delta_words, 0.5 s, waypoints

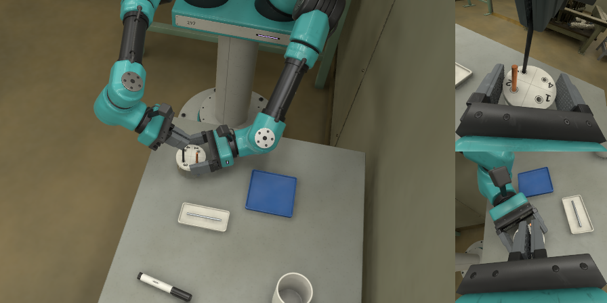R -55 972 722, 85 49 -17, -20 0 -98, 5. L -33 1057 740, -96 18 -21, -22 0 98, 79. Camera 1111, 5 81 58, 100 -6 0

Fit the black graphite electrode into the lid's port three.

R down 15 ccw 1 close 5 L right 0 tipaway 0 close 6
